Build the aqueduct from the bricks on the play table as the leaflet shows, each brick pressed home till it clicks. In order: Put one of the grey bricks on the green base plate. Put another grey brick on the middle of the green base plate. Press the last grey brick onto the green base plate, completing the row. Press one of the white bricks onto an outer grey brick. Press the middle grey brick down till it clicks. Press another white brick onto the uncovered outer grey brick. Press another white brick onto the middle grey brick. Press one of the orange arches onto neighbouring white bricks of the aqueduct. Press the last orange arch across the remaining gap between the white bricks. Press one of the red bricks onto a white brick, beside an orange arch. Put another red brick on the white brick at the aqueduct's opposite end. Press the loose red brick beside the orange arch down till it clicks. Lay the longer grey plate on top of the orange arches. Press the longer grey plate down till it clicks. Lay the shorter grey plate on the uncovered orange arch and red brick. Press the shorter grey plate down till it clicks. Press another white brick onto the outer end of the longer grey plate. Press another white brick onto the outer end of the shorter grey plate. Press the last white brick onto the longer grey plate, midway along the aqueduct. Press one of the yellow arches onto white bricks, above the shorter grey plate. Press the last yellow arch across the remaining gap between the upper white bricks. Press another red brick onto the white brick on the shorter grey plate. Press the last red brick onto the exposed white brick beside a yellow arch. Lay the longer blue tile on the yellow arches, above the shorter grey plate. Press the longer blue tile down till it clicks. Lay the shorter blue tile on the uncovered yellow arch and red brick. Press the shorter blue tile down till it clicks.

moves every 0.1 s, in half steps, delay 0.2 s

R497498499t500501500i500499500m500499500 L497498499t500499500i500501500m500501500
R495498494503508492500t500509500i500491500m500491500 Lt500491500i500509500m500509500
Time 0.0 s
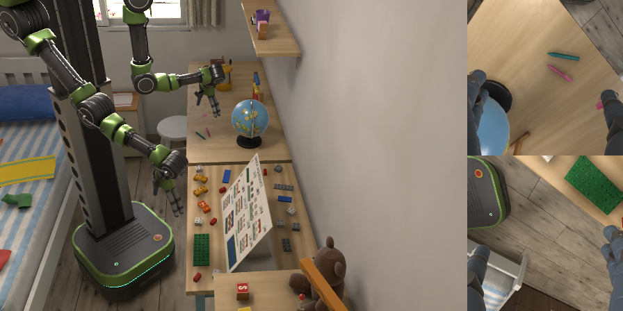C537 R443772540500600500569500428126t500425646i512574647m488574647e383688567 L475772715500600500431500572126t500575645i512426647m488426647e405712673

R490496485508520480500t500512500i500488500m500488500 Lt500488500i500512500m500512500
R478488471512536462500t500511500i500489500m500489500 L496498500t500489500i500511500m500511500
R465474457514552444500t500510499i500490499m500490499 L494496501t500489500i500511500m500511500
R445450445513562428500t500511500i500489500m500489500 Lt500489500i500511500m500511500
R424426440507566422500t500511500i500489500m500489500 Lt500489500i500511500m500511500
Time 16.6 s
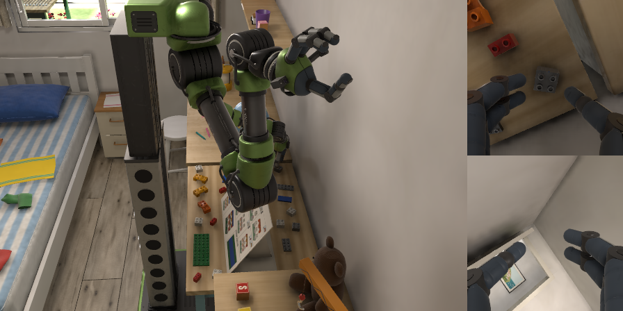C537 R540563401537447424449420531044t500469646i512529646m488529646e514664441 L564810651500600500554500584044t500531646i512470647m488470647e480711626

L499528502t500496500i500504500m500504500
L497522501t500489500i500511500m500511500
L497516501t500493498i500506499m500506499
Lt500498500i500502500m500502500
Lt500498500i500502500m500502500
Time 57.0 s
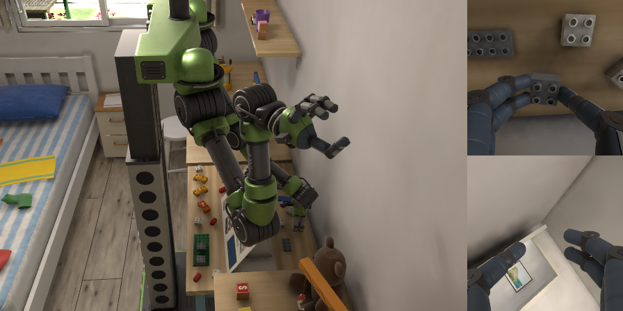C537 R545594402539447425448420530044t500469646i512529646m488529646e518694441 L573811548500600500507500600025t500521644i512478646m488478646e512723585

L469486467500422500500
L469488471500424500500
L471490476499428502500
L473490477499432502500
L475490478499436502500
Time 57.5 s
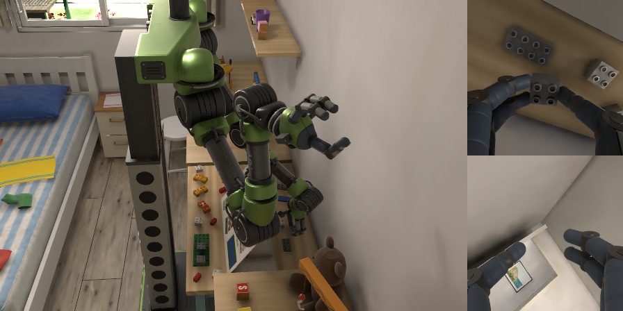C537 R545594402539447425448420530044t500469646i512529646m488529646e518694441 L568808540501600500458500591025t500521644i512478646m488478646e517716578

L477488479500440500500
L478488481500444500500
L479486482498444499500
L481484483498446499500
L481484483498446499500
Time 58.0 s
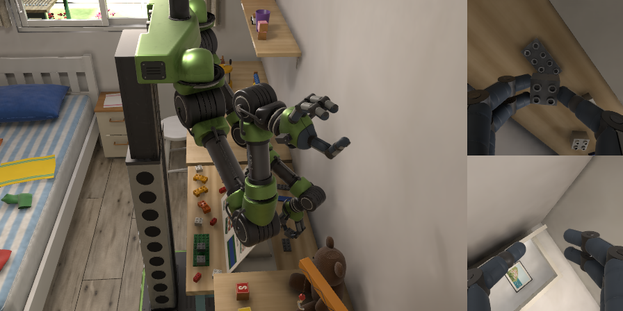C537 R545594402539447425448420530044t500469646i512529646m488529646e518694441 L563806535500600501423500564025t500521644i512478646m488478646e519714577

L484480482500446500500
L485478480499444502500
L486472478499442502500
L486468476498442499500
L488460477498440499500
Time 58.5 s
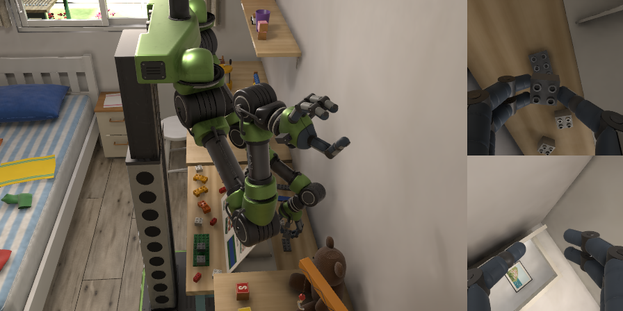C537 R545594402539447425448420530044t500469646i512529646m488529646e518694441 L560803531500600500405500530025t500521644i512478646m488478646e517718580

L492452474498438499500t500480492
L494440473500436500500
L495426472500434500500
L497412472500434500500
L497400472500436500500
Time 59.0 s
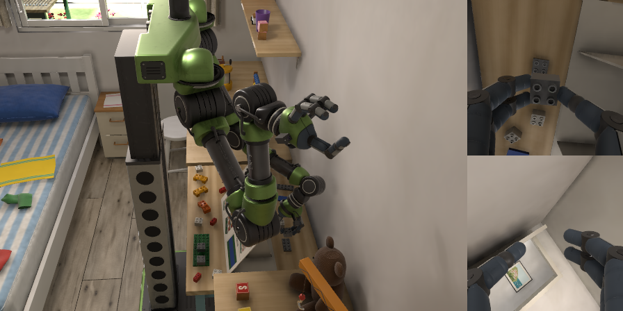C537 R545594402539447425448420530044t500469646i512529646m488529646e518694441 L559795526501600500400501491025t500521644i512478646m488478646e513722584

L493396477500442500500
L489396480500448500500
L484402486500456500500
L478410490500462500500
L474418495500468500500
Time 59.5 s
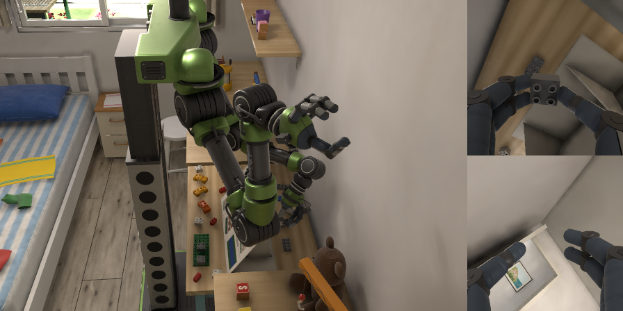C537 R545594402539447425448420530044t500469646i512529646m488529646e518694441 L558776520501600501414501450025t500521644i512478646m488478646e509726587

L468424499500472500500
L462430501500474500500
L457436503500478500500
L454442506500480500500
L451448507500482500500
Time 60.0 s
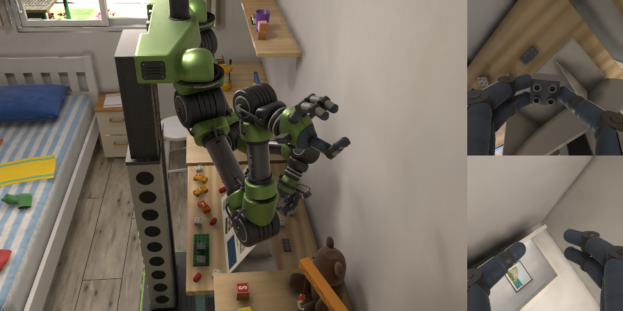C537 R545594402539447425448420530044t500469646i512529646m488529646e518694441 L553759519501600501428501431025t500521644i512478646m488478646e506728588

L446456509500486500500
L443464510500490500500
L440472513500492500500
L437482514
L434492515500500500500
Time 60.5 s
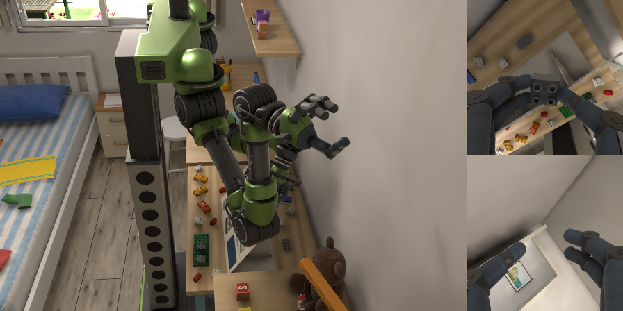C537 R545594402539447425448420530044t500469646i512529646m488529646e518694441 L542748520501600501437502422025t500521644i512478646m488478646e501730589

L435504517500504500500
L435514517500508500500
L435522517500510500500
L435532517500512500500
L434540517500516500500
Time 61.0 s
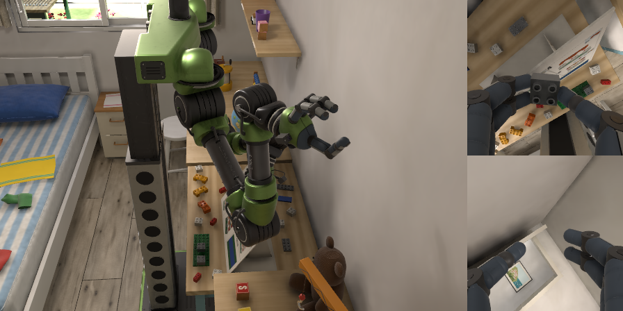C537 R545594402539447425448420530044t500469646i512529646m488529646e518694441 L531747522501600501437502423025t500521644i512478646m488478646e494734593

L430552519502520501500
L425562521502524501500
L419574525500530500500
L414586527500534500500
L406600530500540500500
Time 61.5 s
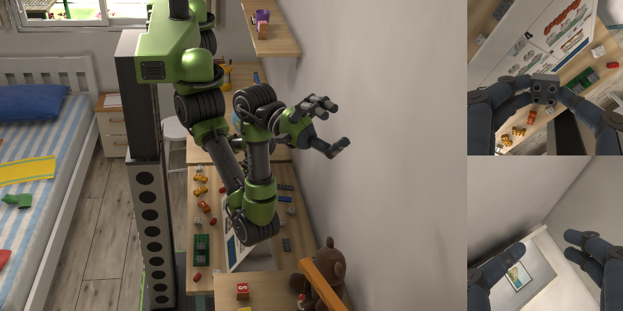C537 R545594402539447425448420530044t500469646i512529646m488529646e518694441 L516758526502600502427502432025t500521644i512478646m488478646e485738601

L400610532500544500500
L398618533500546500500t500481493i500521492
L399622536500550500500
L399624536498550499500
L401626537498552499500
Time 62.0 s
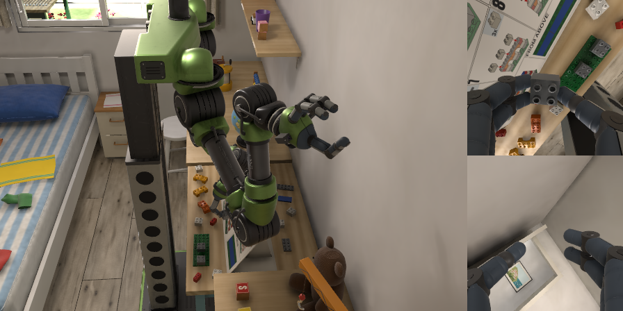C537 R545594402539447425448420530044t500469646i512529646m488529646e518695441 L497779532503600501410503456025t500521644i512478646m488479646e474742613

L409622537500548500500
L423612531500542500500i500519493m500519493
L441596524499532502500
L460578517499522502500
L475554511
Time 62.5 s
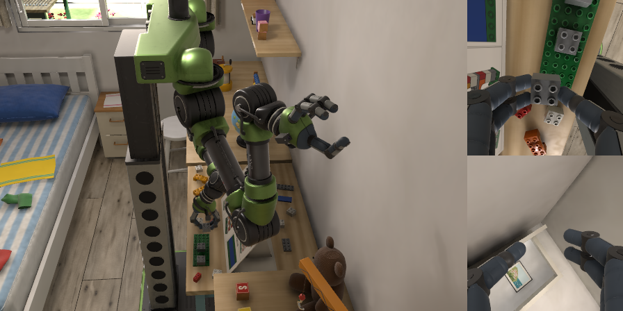C537 R545594402539447425448420530044t500469646i512529646m488529646e518695441 L478804539503600500401503489025t500521644i512479646m488479646e470742623

hold
hold
L497502501
hold
hold
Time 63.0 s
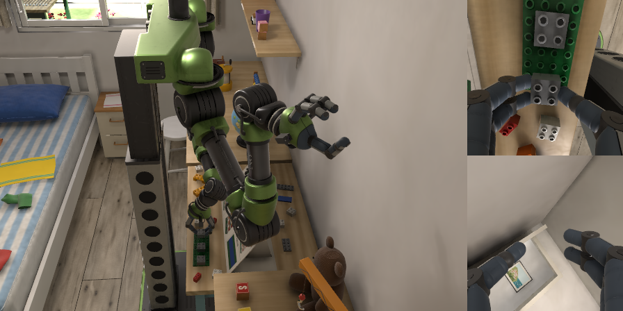C537 R545594402539447425448420530044t500469646i512529646m488529646e518695441 L474813540503600500400503496025t500521644i512479646m488479646e469742624

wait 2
L499504502500502500500
L501506503503504499500t500481493
L501508503
L499506502
L497508501500500500500
L497508501
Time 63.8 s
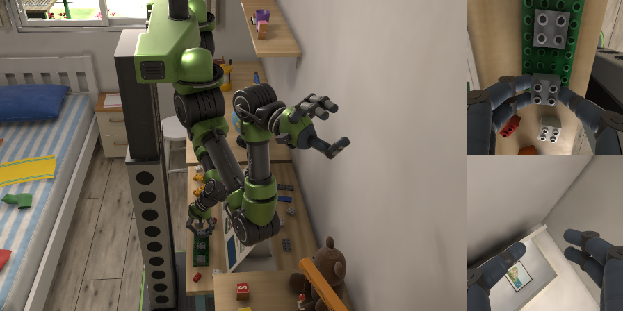C537 R545594402539447425448420530044t500469646i512529646m488529646e518695441 L475814540503600501400503497026t500521644i512479646m488479646e470742623

L499512502
L498514504
L498514504
L498516504
L498514504
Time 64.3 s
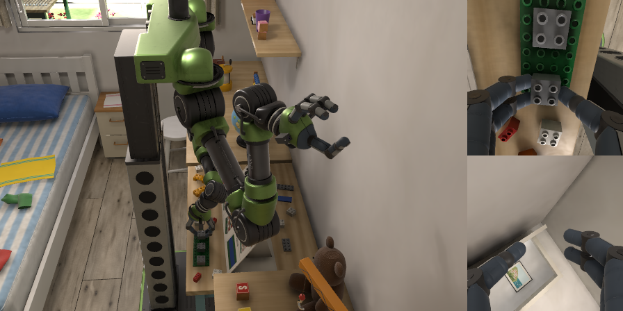C537 R545594402539447425448420530044t500469646i512529646m488529646e518695441 L475815540503600501400503497025t500521644i512479646m488479646e470742622

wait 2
L499506502t500485495i500515495m500515495
L499502502t500495499i500505499m500505499
L499500502t500501500i500499500m500499500
Lt500502500i500498500m500498500
Lt500503500i500497500m500497500
Lt500503500i500496500m500496500
Lt500507500i500494500m500494500
Lt500508501
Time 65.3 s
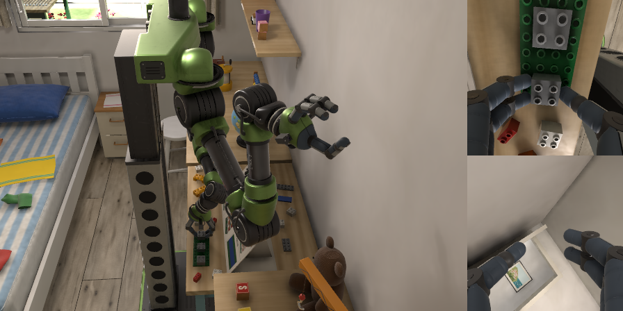C537 R545594401539447425448420530044t500469646i512529646m488529646e518695441 L475816540503600501400503497031t500524644i512476646m488477646e470742622

Lt500508501m500496500
R497510503504496495500 L497494501t500502501
R500534504514490489500 L497482501
R501566507524482485500 L498464505
R504592511534474482500 L501448513501502498500t500499500
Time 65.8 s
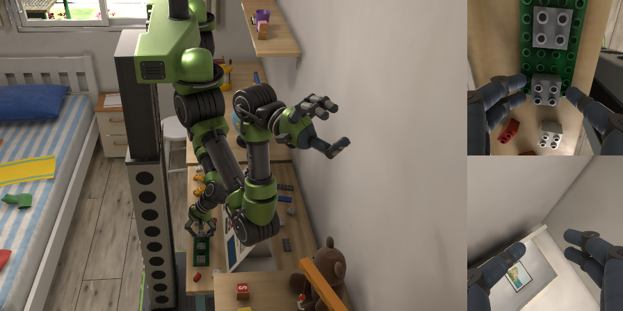C537 R545594402539447425448420529044t500469646i512529646m488529646e518695441 L475816540503600501400503497045t500533645i512471646m488471646e470742622

R501606512538468484500 L506446540502508496500
R500610511539466487500 L515458579506514492500
R495604511535466491500 L523474617507520488500
R493594510530470496500 L526484643509524484500
R491584511526474501500 L527490652507526484500
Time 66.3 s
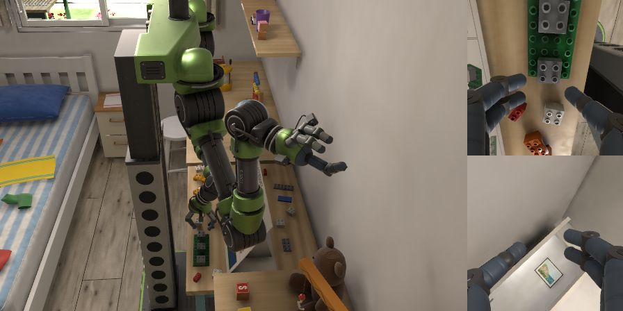C537 R546610402546457422437422506044t500469646i512529646m488529646e509707446 L475808543504600501400504499044t500532646i512471646m488470646e468742627

R490578509522476501500 L526494654508526482500
R488574508518480504500 L525496647508524482500
R487572505518482504500 L523494637508524482500
R487570505515484505500 L524492624507522484500
R486570507515484505500 L525488612507520484500
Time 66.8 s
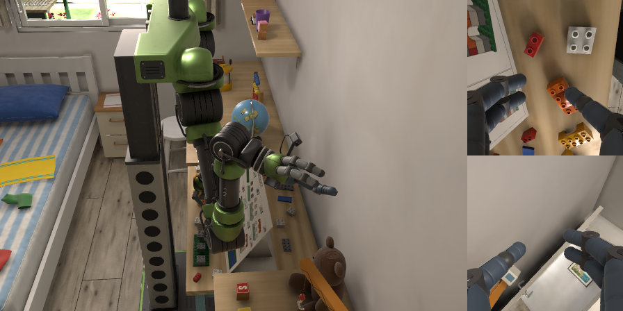C537 R545631404561473426437426476044t500469646i512529646m488529646e497718452 L482805575516599505403515518044t500531646i512471646m488470646e460738649

R486572507515486505500 L529486598505518485500
R483572508515488506500 L532484586504516486500
R482574507515492506500 L535482574503514488500
R480576506515494506500 L536478566503512488500
R477578507514496508500 L540476559503512488500
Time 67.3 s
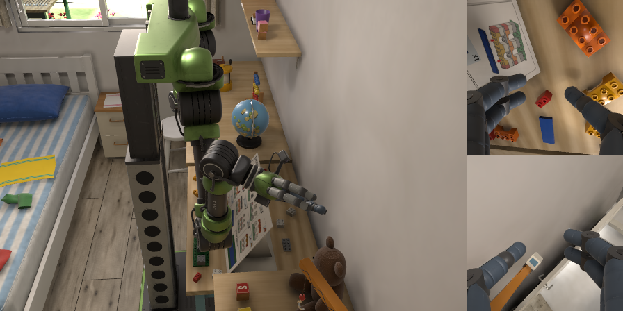C537 R543644405569482430443427463044t500469646i512529646m488529646e489725460 L487803596526596505408523531044t500531646i512471646m488470646e447730663

R475582507514496508500 L541474555503512488500
R474584508514498508500 L546470553501512487500
R473588508514500508500 L554466557501512487500
R472590509514504508500 L566458560502512486500
R470594509515506511500 L581450564501514483500
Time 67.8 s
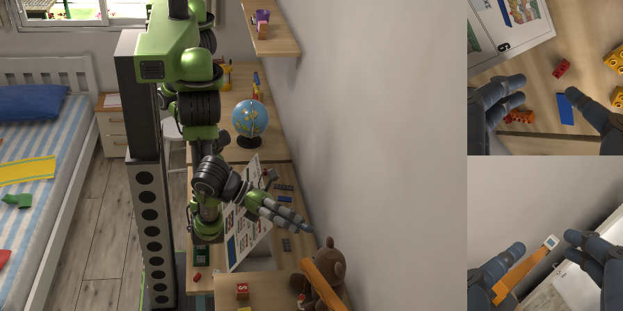C537 R539661406572492431448428453044t500469646i512529646m488529646e484732471 L495798608534594504413530540044t500531646i512471646m488470646e432726661

R467600510515506511500 L595442566501514478500
R465606511517508512500 L610434568500516476500
R462612512516510514500 L611432565501514472500
R459618513518512514500 L605436560500512471500
R459624514519512517500 L587446550499508473500
